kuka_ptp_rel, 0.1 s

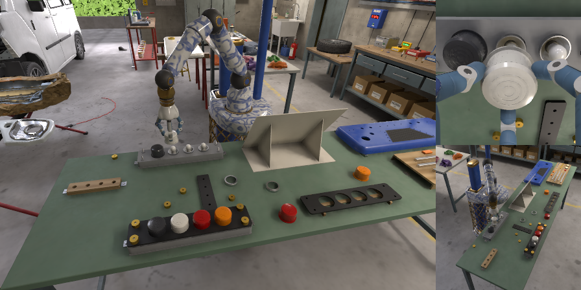R joints 66 28 12 103 -8 50 -111, 308 -387 145, 0 -1 -100, 49 87 -1, 51, tips 0 -33 146, 30 17 146, -28 16 146. Torso joints 585. Base. Camera 1221 -364 700, -81 17 -57, 20 98 1

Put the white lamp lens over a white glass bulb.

PTP_REL {A1 -0.13, A2 0.92, A3 -0.22, A4 0.62, A5 -0.27, A6 -1.53, A7 0.20}
GRIP(36.4)
